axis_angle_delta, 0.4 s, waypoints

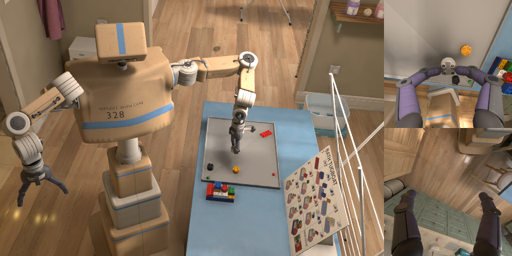R 406 -393 368, 0 0 -100, 0 100 0, 126, tips 0 -74 146, 0 74 147. L 204 473 113, 0 0 -100, 96 -29 0, 25, tips 0 22 130, 0 -20 130. Base. Camera 1354 -312 1431, -68 33 -66, 40 92 5

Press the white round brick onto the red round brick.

right position: 0.0 0.0 0.0; rotation: 0.93 0.37 0.06 0.1; index: 0.0 0.0 0.0
left position: 12.1 -9.2 0.5; rotation: -0.02 -0.04 -1.00 8.6; gripper: 1.0; thumb: 0.0 -0.8 -0.4; index: 0.0 1.3 -0.6
